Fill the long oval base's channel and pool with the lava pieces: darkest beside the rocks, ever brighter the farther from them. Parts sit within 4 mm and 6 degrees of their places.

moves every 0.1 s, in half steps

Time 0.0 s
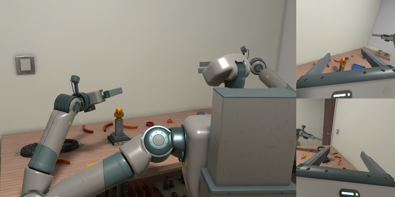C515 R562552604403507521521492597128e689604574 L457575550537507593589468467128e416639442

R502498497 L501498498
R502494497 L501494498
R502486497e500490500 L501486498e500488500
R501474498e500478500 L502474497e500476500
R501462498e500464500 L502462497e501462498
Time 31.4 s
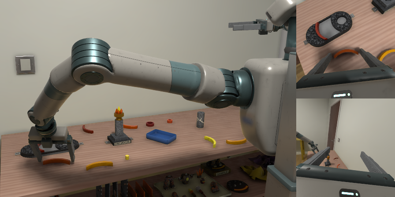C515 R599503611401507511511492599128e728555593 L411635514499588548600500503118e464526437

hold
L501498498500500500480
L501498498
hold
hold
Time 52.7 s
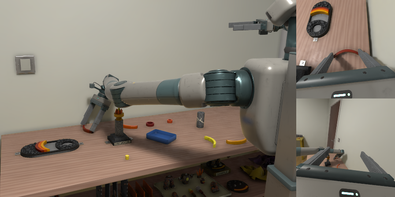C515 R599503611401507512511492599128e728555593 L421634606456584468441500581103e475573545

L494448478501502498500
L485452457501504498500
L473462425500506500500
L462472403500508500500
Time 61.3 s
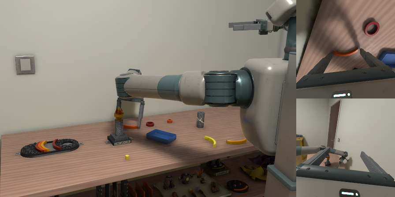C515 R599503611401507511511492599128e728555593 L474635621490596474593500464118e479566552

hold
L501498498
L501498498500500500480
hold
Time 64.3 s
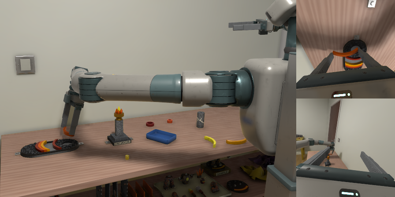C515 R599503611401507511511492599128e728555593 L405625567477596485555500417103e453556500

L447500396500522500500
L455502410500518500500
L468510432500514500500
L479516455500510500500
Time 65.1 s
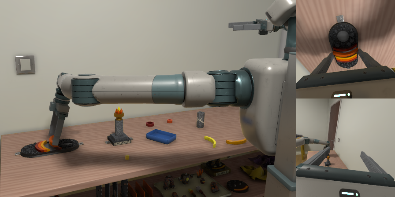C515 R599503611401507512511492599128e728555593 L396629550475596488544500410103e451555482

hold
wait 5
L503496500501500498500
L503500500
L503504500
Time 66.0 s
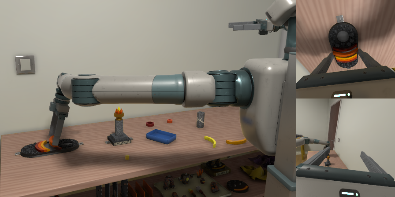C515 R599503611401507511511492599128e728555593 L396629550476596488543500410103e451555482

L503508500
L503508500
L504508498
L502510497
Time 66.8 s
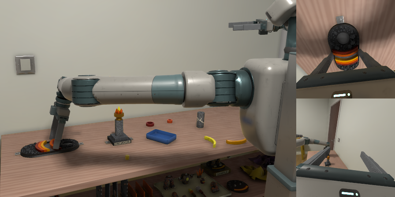C515 R599503611401507511511492599128e728555593 L396634550476596488544500410103e451556482

hold
L506498499
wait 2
L506498499500500500510
L506498499501500498509
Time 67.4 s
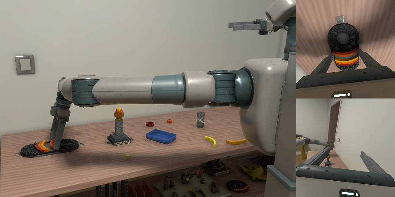C515 R598503611401507511511492599128e728555593 L396634550475596488544500410112e451556482

L503498500
hold
L501488498500500500500
L501466498
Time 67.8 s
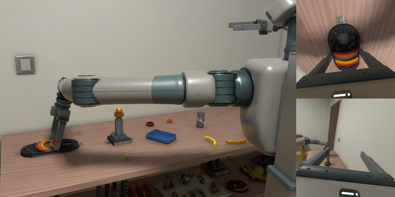C515 R599503611401507512511492599128e728555593 L397634550476596489544500410112e451556482

L508448506
L519442524501500498500
L538446550502502497500
L553454576503502492500
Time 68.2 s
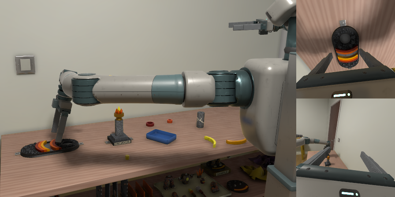C515 R599503611401507512511492599128e728555593 L399625554477597489543500410112e451555484

L566462596503502492506
L573470603504504491500e507500582
L577478604504504491500e510496584
L580486604504504491500
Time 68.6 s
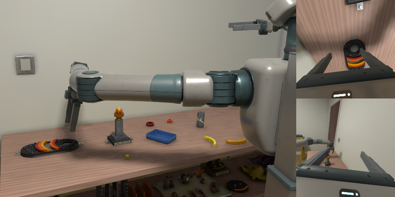C515 R598503611401507512511492599128e728555593 L411620572482598492541500409118e452555497

L581492602504504491500
L584498602506504489500
L587498601506504489500
L589500598506504489500
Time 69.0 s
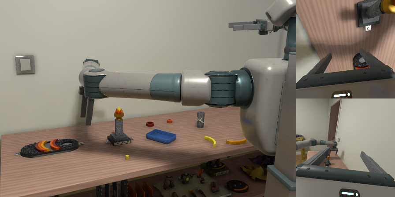C515 R599503611401507512511492599128e728555593 L426619591488599495539500408118e455555511

L593498596506504489500
L597498591506504489500
L600496586506504489500
L604498581506504489500
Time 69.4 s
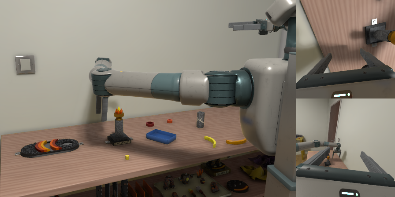C515 R599503611401507512511492599128e728555593 L443620608495600498537500407118e460557525

L607498577507504488500
L614496571505504486500
L618496562505504486500
L624496551505504486500
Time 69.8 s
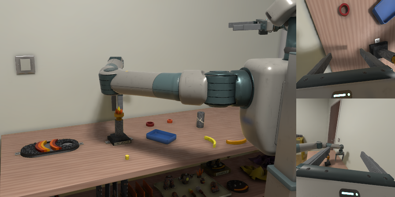C515 R599503611401507512511492599128e728555593 L462620621503600501535500406118e466558535

L628496539506504485500
L631494527506504485500
L634494514506506485500
L634494500505506486500e507508508
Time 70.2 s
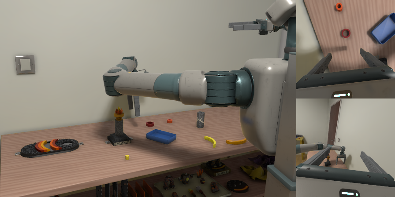C515 R599503611401507511511492599128e728555593 L485619627511599504532500405118e469560540

L634496487506506485500
L630496472505504484500
L628496458505504484500
L624496447503504485500
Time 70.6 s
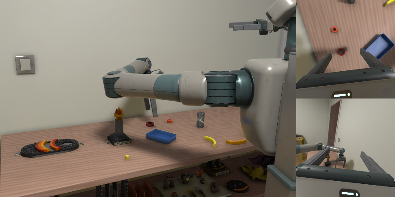C515 R599503611401507511511492599128e728555594 L509619623520598507530501405118e468562538

L619496439503504485500
L616498434502504487500
L612496429502504487500
L610496425502506487500
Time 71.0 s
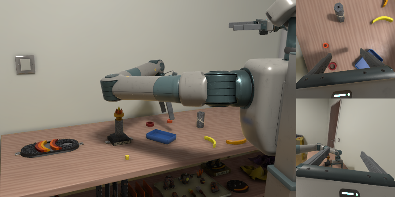C515 R599503611401507511511492599128e728555594 L530619612527596509527501404118e466565535

L608496421502504487500
L605498418502504487500e496510489
L603500414502504487500e496510489
L601502413502504487500
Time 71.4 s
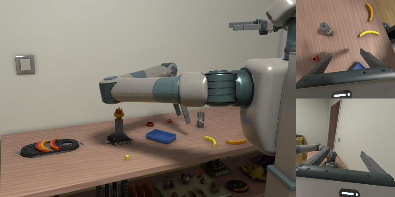C515 R599503611401507511511492599128e728555594 L547618600534594510525501403118e465567533

L600506412501504488500
L600514412501504488500
L593522417501504488500
L584532423501504488500
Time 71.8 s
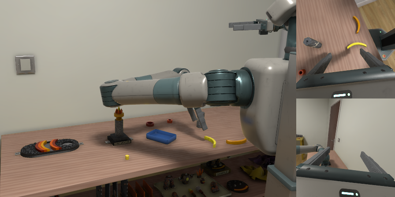C515 R599503611401507511511492599128e728555593 L566621583541591510523501403118e466571533

L569536437502504491500
L550534452
L533526469501502496500
L517516483
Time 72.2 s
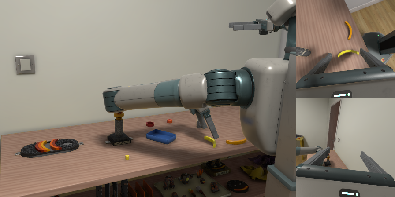C515 R599503611401507511511492599128e728555593 L576627574545589510522501402118e469577535

L509508492
hold
L501500498
hold
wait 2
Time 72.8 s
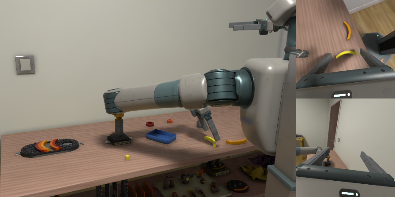C515 R599503611401507511511492599128e728555593 L577628573545589510521500402118e469578534

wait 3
L496512495e496500495
L496524492
L496528492
L496524495500502500500
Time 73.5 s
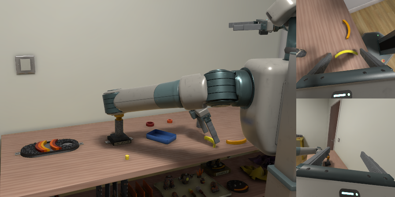C515 R599503611401507512511492599128e728555594 L577632572545589510521500402118e468579533

L500518497
L500512497
L501506498
hold
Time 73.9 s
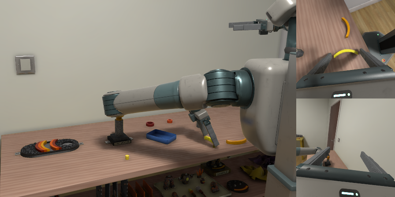C515 R599503611401507512511492599128e728555594 L577635572546589510520500402118e468581532

hold
L501498498500500500480
hold
hold
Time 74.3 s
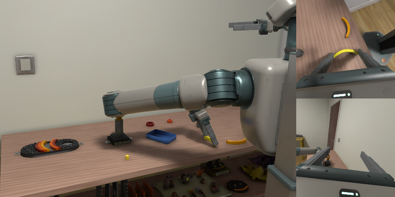C515 R599503611401507511511492599128e728555594 L577635572546589509520500402103e468581532

hold
hold
L501498498500500500492
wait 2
L500472497
L497446500502498501500
L479434512499490504500
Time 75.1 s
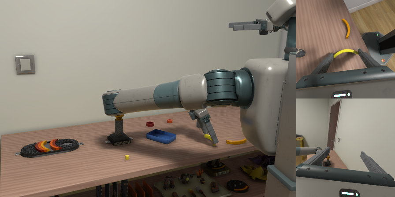C515 R599503611401507511511492599128e728555594 L576631572545589510521500402103e468579533

L458442526497478510500
L428452544494464515500
L405460559492454521500
L389468567489446522500e486452492
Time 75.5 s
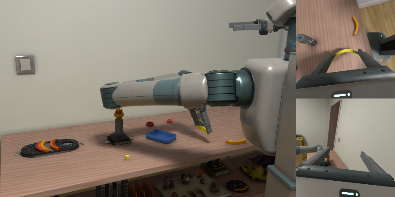C515 R599503611401507512511492599128e728555594 L565622579536592515539500408103e466571533

L383476568488444523500
L380484565486442522500
L379492563486442519500
L377498559484440518500
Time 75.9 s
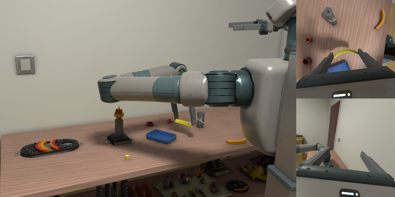C515 R599503611401507512511492599128e728555594 L544618592518597516568499427103e464564531

L376500553485440517500
L375500545485440514500
L373502538483440513500e495486494
L371502530483438510500e493486490
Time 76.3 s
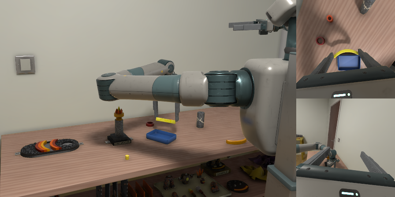C515 R599503611401507512511492599128e728555593 L522619601506599509590499457103e463562530

L371500524485438507500
L370498518486436505500
L369500513489434504500
L369500506492432501500
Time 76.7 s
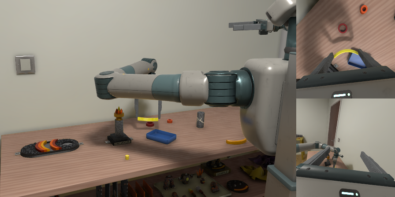C515 R599503611401507512511492599128e728555593 L501619604501600502600499491103e462560527

L371498497494430501500
L369498488499430502500
L373498481500432503500
L373498474502432504500
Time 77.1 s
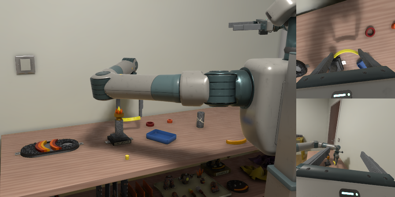C515 R599503611401507512511492599128e728555593 L475619604501600499592499539103e459560521

L375498468505432506500
L376496459507432508500
L377496452510434510500
L380496444509436512500e482486437
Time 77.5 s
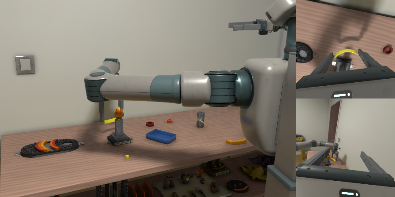C515 R599503611401507511511492599128e728555593 L455619598499600502572500569103e455559510

L382496438509438514500
L387494431508440516500
L389492425509440519500
L393494419507442520500
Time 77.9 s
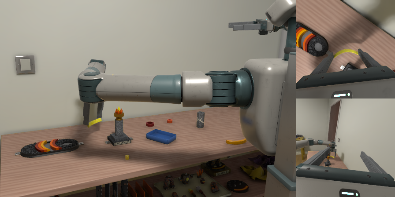C515 R599503611401507511511492599128e728555593 L431619585487599505536500593103e452556498

L395494413506442522500
L400496407502442524500
L402500403501440526500
L406508401498442526500
